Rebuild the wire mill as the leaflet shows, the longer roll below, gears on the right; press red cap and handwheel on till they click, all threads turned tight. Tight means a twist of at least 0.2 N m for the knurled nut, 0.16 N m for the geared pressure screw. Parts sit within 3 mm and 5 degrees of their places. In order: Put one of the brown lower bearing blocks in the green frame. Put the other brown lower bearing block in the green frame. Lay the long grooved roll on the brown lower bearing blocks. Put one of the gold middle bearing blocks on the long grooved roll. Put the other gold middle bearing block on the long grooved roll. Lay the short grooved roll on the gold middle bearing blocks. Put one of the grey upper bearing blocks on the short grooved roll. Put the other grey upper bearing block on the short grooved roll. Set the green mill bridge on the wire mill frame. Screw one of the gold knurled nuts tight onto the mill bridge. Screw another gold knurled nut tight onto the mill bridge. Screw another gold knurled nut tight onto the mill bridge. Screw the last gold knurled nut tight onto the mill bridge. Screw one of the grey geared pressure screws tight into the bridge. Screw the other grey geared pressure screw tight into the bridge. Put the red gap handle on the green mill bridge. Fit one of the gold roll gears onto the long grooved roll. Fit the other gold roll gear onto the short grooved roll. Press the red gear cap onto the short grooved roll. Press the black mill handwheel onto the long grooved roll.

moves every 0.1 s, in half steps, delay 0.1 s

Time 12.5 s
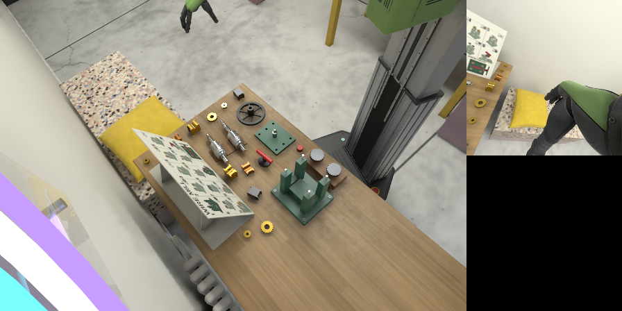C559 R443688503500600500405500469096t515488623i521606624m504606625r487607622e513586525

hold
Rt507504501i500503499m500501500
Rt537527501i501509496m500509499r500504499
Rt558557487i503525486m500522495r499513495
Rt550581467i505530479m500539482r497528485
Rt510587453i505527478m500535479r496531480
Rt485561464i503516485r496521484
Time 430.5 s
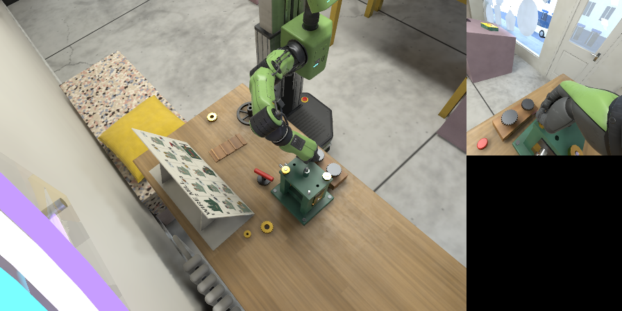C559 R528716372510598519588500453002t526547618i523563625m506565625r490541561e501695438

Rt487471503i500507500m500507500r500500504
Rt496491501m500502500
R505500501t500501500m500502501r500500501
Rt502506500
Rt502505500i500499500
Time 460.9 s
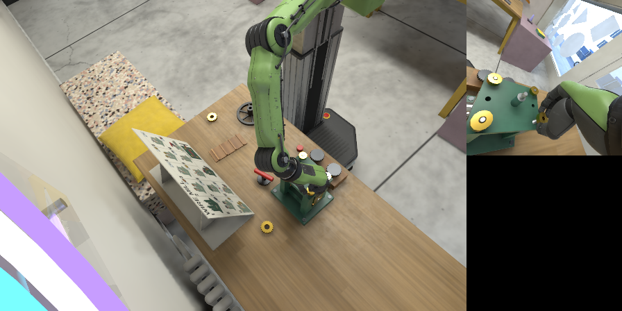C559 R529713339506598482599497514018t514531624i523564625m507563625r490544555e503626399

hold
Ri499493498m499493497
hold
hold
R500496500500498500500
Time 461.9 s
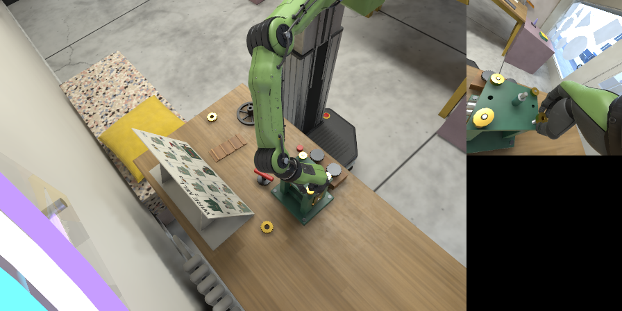C559 R528712339506598483598497519018t516530624i523564626m506563625r490544555e504625398

hold
hold
hold
hold
R500500500502502499500
R500502500504508500500
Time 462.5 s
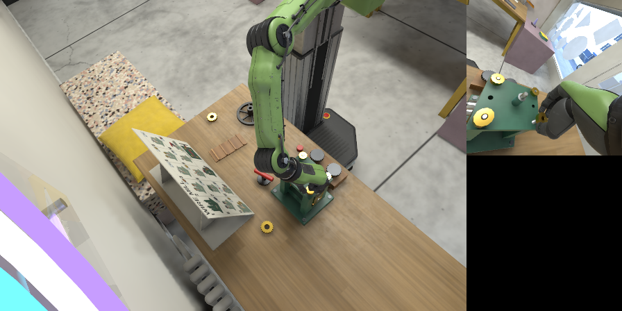C559 R528712339506598483598497518018t516530624i523564625m506563625r490544555e503625398

R502504499504512500500
R502506499503510501500
R501506502501506502500
R499508503500506500500
R500500500500500500500t500513496i499493498m500494498
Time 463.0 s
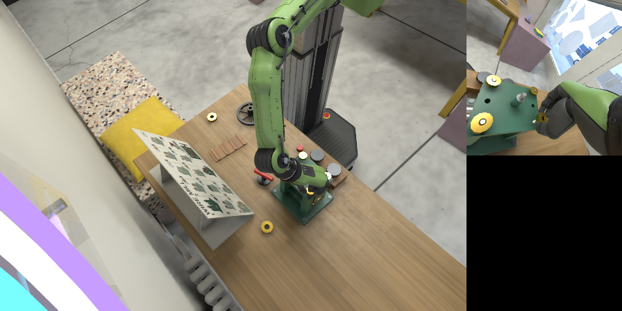C559 R529713339505599485599497511018t515531624i523564625m506563625r490544555e503626399

Rt501514496i499492498
hold
Rm500493497
hold
hold
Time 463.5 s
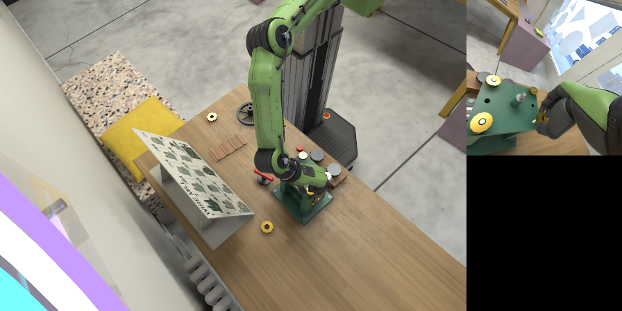C559 R529713339505599485599497511018t515531624i523564625m507563625r490544555e503626399

R500500500i499493498
R498496501500496500500t501512497i499494498m500495498
R498494501500492500500
R499494503
hold
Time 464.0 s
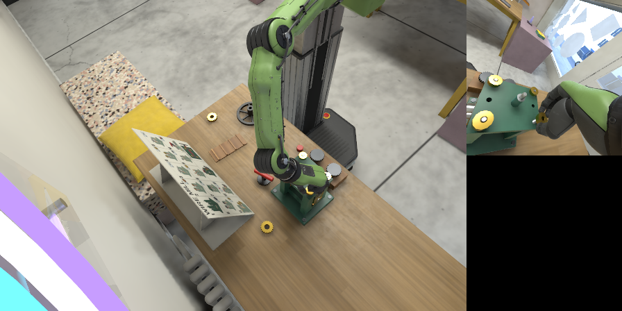C559 R528712339505599485599497515018t515530624i523564625m507563625r490544555e504626398

hold
R500500500
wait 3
R501500502497494499500
R499500503493488500500
R499502503493490500500t502513496
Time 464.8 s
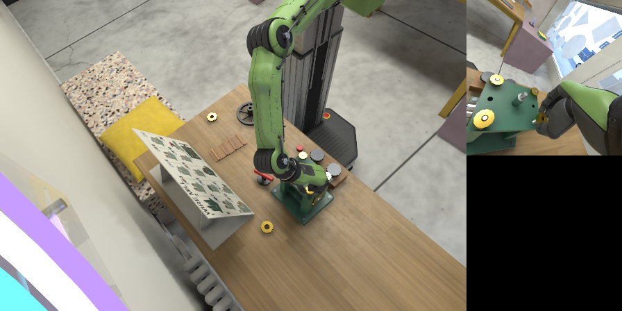C559 R528712339506598483598497519018t515530624i523564625m507563625r490544555e504626398

R500506500
R501506502498502501500
R500506500500506500500
R500506500500506500500
R500506500500506500500
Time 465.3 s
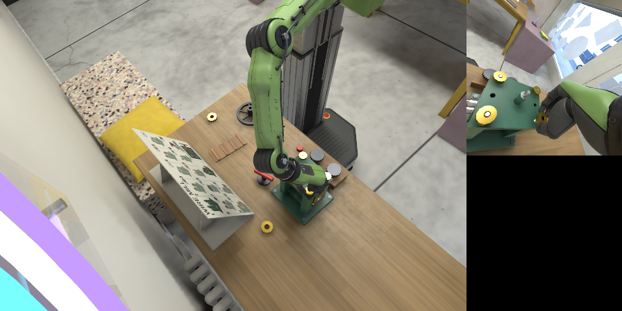C559 R528714339506598482598497518018t515531624i523564625m507563625r490544555e503627399

R500508500500506500500
R503508501500506500500
hold
R500502500
R500500500t501514496i499493498m499494498
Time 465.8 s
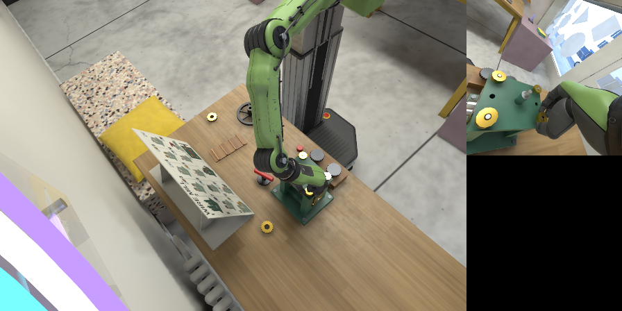C559 R528716339505598482599497514018t516531624i523564625m507563624r490544555e502627399

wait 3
R502500499
hold
Rt501508498i499495499m500496499
Rt500501500i500499500m500499500
Rt500499500i500501500m500501500
Rt500498500i500503500m500503500
Rt500497500i500504500m500504500
Rt500495500i500505500m500505500r500499502
Ri500503500r500499505
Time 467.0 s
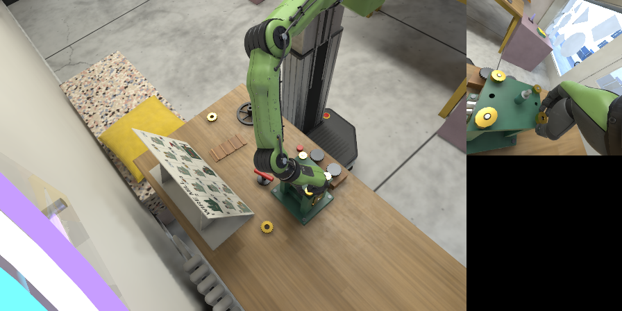C559 R528716339505598482599498514025t515527624i523568625m506567625r490544555e502627399

Rm500503500r500499505
Rr500499505
Rr500499505
Rr500499504
Rr500499503
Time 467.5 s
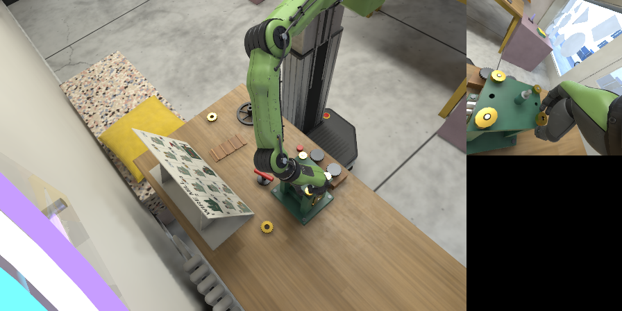C559 R528716339505598482599497514032t515524624i523570625m506570625r490541563e502627399

R500500500498498501500r500499502
R500500500498492504500
R500500500500496504500
R502500499509512504500
R502500499517528502500
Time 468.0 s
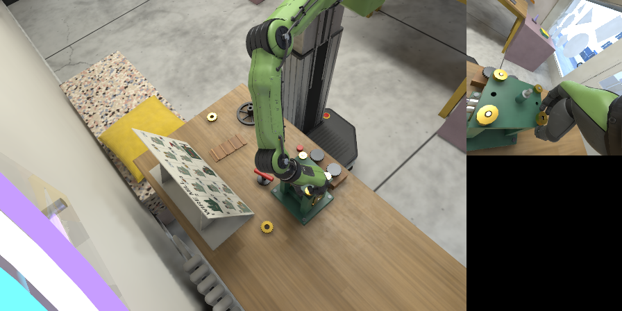C559 R528716339503598482599499516032t515524624i523570625m506570625r490540566e503627399

R501500497522536501500
R501500497521538500500
R501500497518536499500
R501500497512526497500
R499500498506514499500
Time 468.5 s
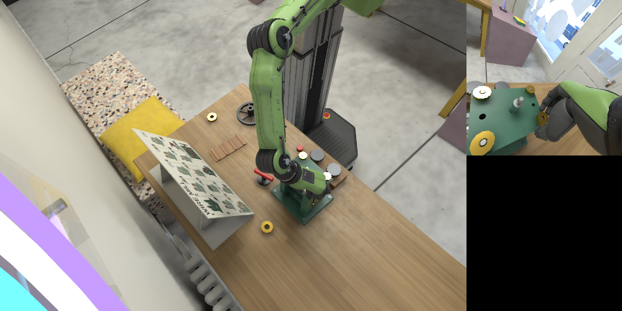C559 R528716339500600499599500484032t515524624i523570625m506570625r490540566e504627398

R500500500
hold
hold
R509498504500498500500
R514498508503496501500
R514498513504494500500
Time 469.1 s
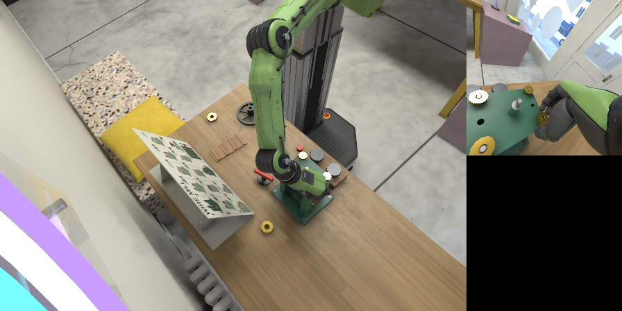C559 R528716339501600501598499481032t515524624i523570625m506570625r490540566e503627398

R508500518508492498500
R486500524511492498500
R464500526511492498500
R466500506502498499500
R482498481492506502500
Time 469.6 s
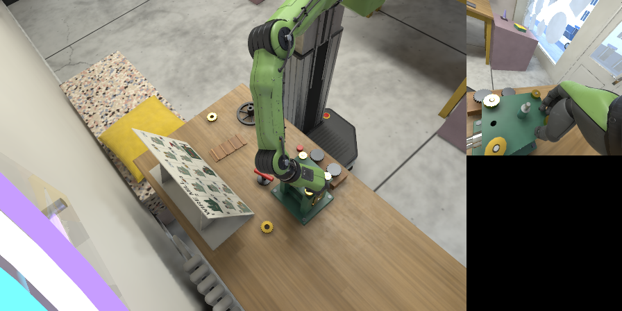C559 R527716344502600509599499488032t515523624i523570625m506570625r490540566e504627398

R490500467486512504500
R490500459484516505500m499492499
R488502459484518505500m499489498
R493502460484518505500i499495499m499490498
R524502470488514503500i498491499m500498499
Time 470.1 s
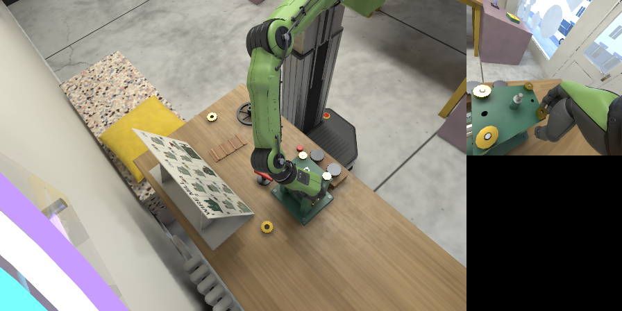C559 R524715337499600498598500478036t515524624i525578626m506571625r490540566e502628399

R553500483492510502500i499492499m500502500
R550498506500500500500i500499500m500503501
R526500524508488498500
R510500533512484497500i500502500
R506500538516484495500i500501500
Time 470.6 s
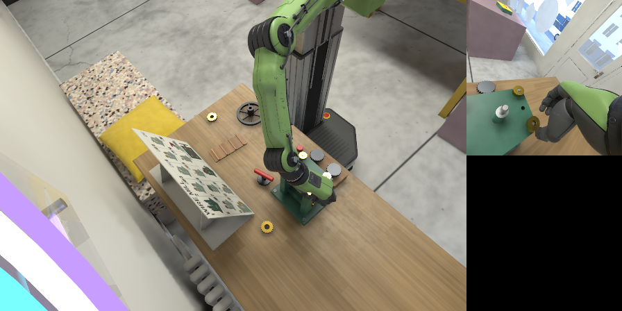C559 R532716335498600495597500475033t511522624i524569625m506570625r490540566e504625398

R508500542516486495500t508503500
R506500543516488495500t511507500
R480498533512490497500t509510499
R449500516508494498500t503505500
R450502494500502500500t498500500
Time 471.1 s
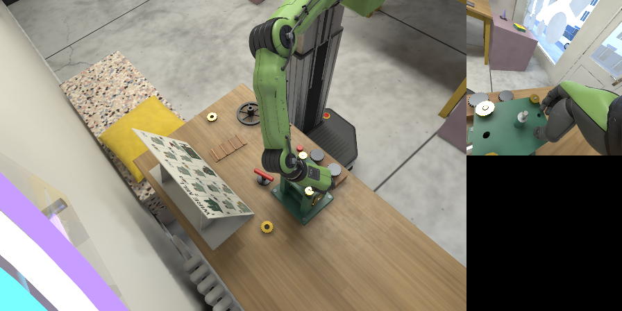C559 R531716344502600508599499487032t518524624i524570625m506570625r490540566e505626398

R474500476490508503500
R490498467484512505500
R493500460484516505500t499499500m499492498
R490502459484518505500m499489497
R490504459484518505500m499491497
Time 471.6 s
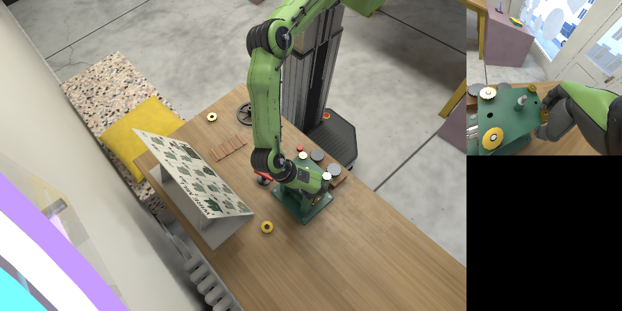C559 R525716339500600501598500481036t516524624i525574626m507576627r490540566e503628399

R519502468488514503500i498492499m500498499
R553500483492510502500i499493499m500502501
R552498507500498500500i500499500
R528498525508488498500
R509500532514484496500
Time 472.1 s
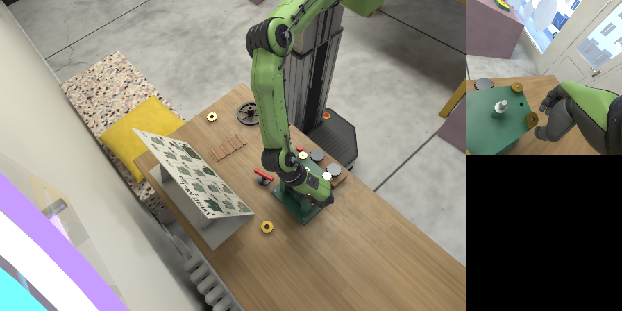C559 R531716334498600493596500472031t515523624i523569625m506570625r490540566e504625398

R505500536516484495500i500501500
R508500542516486495500t508504500
R508498542516488495500t510507500
R481498532512490497500t508510500
R449500516508494498500t502505500
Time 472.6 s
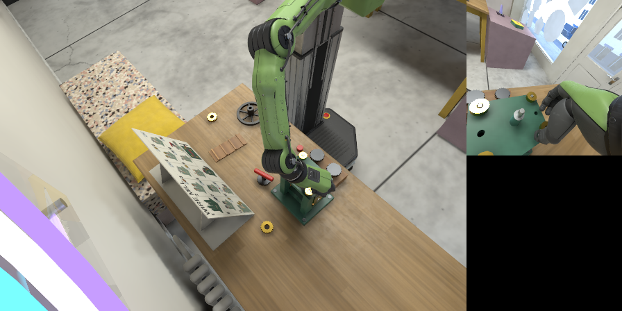C559 R532716343502600506599499485035t515521625i523570625m506570625r490540566e505626398

R450502494500502500500t498500500
R473500477490508503500
R490500467486512504500t498498500
R493500460484516505500m498492498
R489502458484518505500m498489497
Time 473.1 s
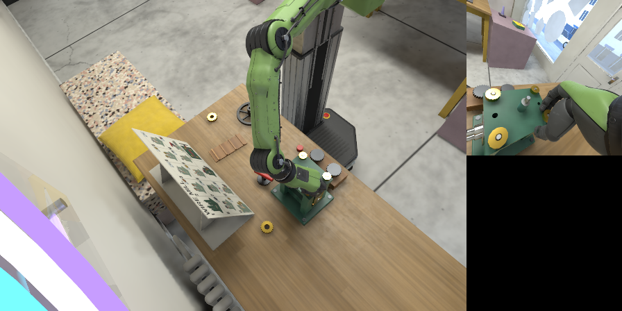C559 R525716341501600503599499484036t516524624i524570625m508579627r490540566e503628399

R490504459484518505500m499491498
R520504470488514503500i498492499m500498500
R554500485492510502500i499493499m501502501
R551496505500498500500i500499500
R527496523508488498500
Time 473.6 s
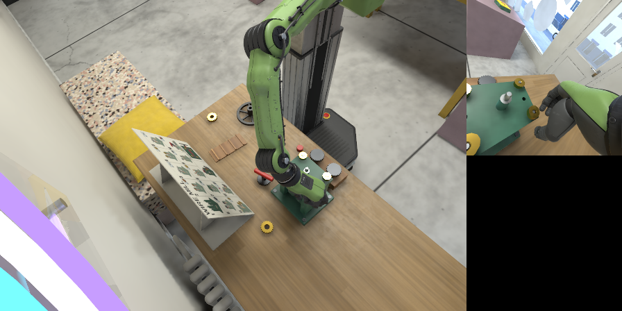C559 R528716333498600493596500471031t515523624i523569625m506568625r490540566e503626399

R510500533514484496500
R506502538516484495500
R508500542516486495500t508504500
R508498542516488495500t510507500
R480498530512490497500t509510499
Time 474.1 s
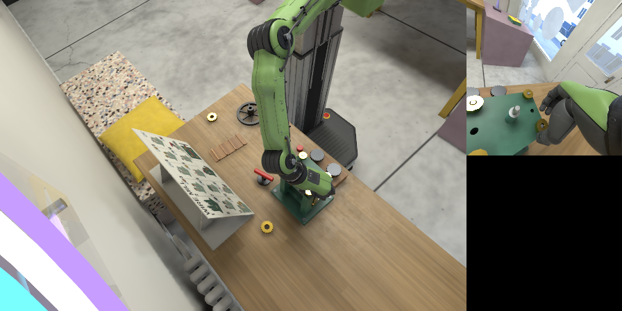C559 R532716340501600503599500483039t510516625i523570625m507570625r490540566e505625398

R449500516508494498500t502505499
R450502494500502500500t498500500
R473500477490508503500
R490500467484512505500
R493500460484516505500t499499500m498492498
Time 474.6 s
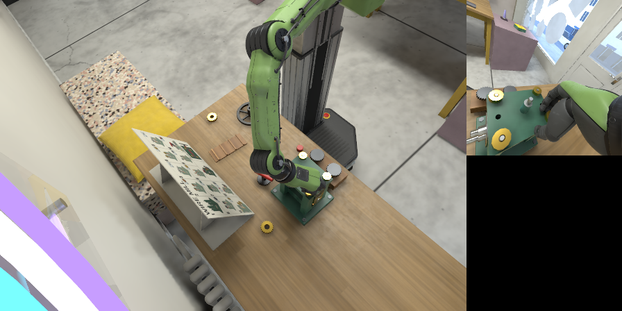C559 R525716343502600506599499486034t516524624i523570625m508577627r490540566e503628399

R490502459484518505500m498489497
R486502460486516504500m498491497
R488502475490512503500i498493499m499498499
Ri499492499m500502501
Ri500498500
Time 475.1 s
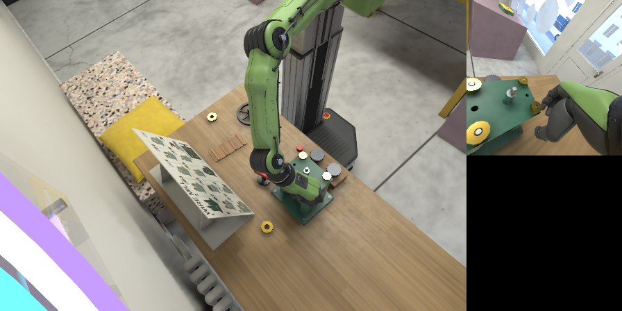C559 R523716334498600494596500473031t515524624i524571625m505568624r490540566e502628400

Ri501500500
Ri500501500
Ri500501500
R517500497498502501500i500501500
R551500491496506500500
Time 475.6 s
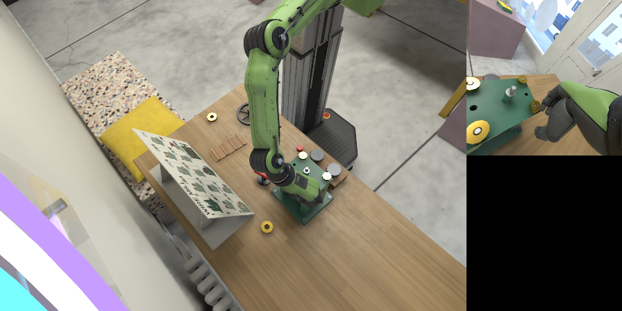C559 R523716334498600494596500473032t515523624i524570625m506570625r490540566e502627399

R559498498498502501500
R537498516506492499500
R513500530511484496500
R505500536513484495500
R507500540516484495500t507501501
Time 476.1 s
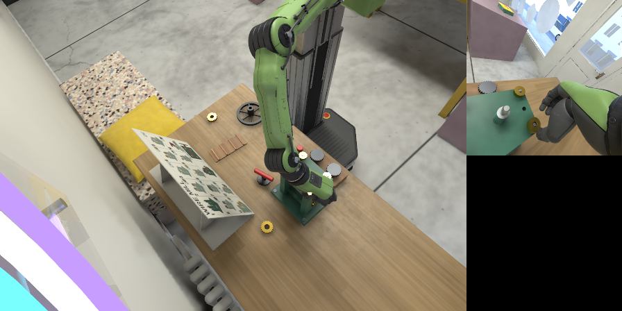C559 R532716335499600496597500476033t509522624i524570625m506570625r490540566e504625398

R512500544516486495500t511504501
R495500540514488496500t513508500
R459498526512492497500t508511499
R446500506504498500500t500503499
R463502484494506501500t497499500
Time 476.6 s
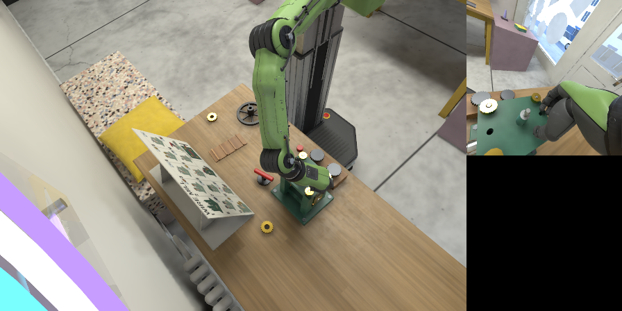C559 R528716345502600509599499488030t519525624i524570625m506570625r490540566e503628398

R483500471488510503500t496498500
R491498464484514505500
R490500459484516505500m499490498
R488502459484518505500m499489497
R504504463486518504500i498493499
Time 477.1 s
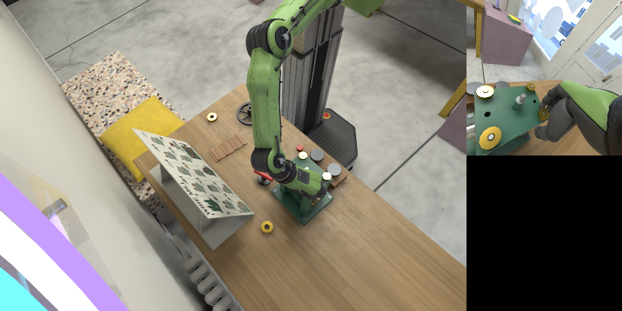C559 R525716338500600499598500480036t515524624i525576626m506573626r490540566e502628399

R541502474490514503500i498491499m501500500
R557498495497504502500i499496500m500503501
R540498516504492500500i501500500m500503501
R517500529510486497500i500501500
R507500535513484495500
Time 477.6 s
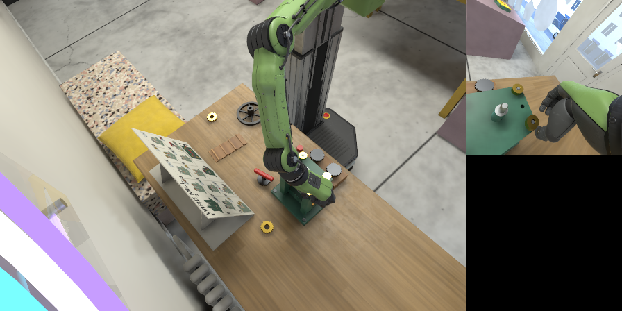C559 R532716334498600494596501473032t513523624i523569625m506570625r490540566e504625398

R505500541516484495500t507502500i500501500
R510500545516486495500t510505500
R497498539514488496500t511508500
R461498525511492498500t507510500
R445500504504498500500t500502500
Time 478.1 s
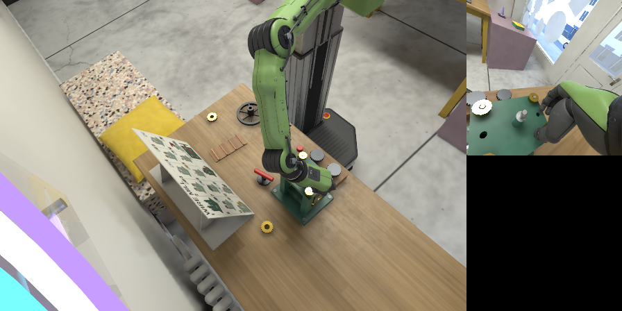C559 R532716344502600506599499486033t516522624i524570625m506570625r490540566e505626398

R461502485496506500500t497499500
R484500472488512503500
R492500463484514505500m499494499
R492500458485516506500m499490498
R488502459484518505500m499489497
